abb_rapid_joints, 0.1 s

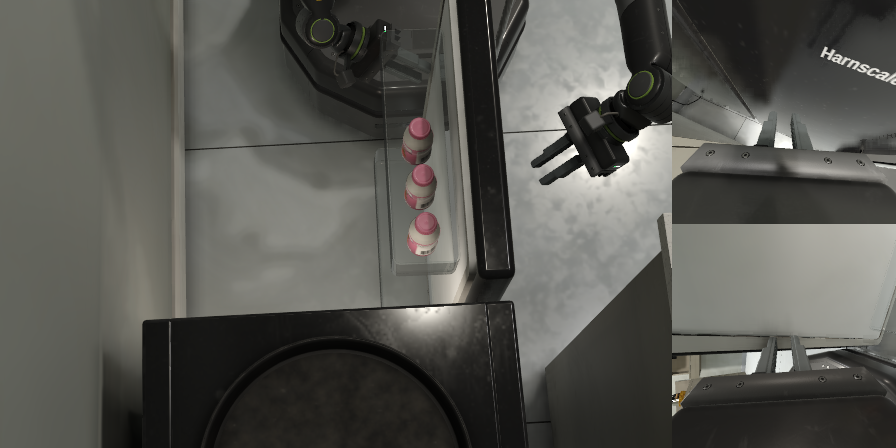R joints -11 -8 60 -111 60 -54, 294 2 440, 24 85 -46, 23 -51 -83, 20. L joints 22 13 81 53 -83 115, 576 157 669, 24 -65 -72, -94 -33 -1, 20. Torso joints 584. Camera 1128 -165 2214, -30 0 -95, 5 100 -2
T_ROB_R: MoveAbsJ [-10.9,-7.7,59.7,-110.9,59.5,-54.0], vmax, fine, tool0;
T_ROB_R: g_MoveTo 19.6;
T_ROB_L: MoveAbsJ [22.3,13.0,80.6,53.4,-83.3,114.9], vmax, fine, tool0;
T_ROB_L: g_MoveTo 19.7;
Set_torso [584.3];

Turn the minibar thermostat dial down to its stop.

T_ROB_R: MoveAbsJ [-12.8,-3.7,63.3,-107.6,62.7,-52.4], vmax, fine, tool0;
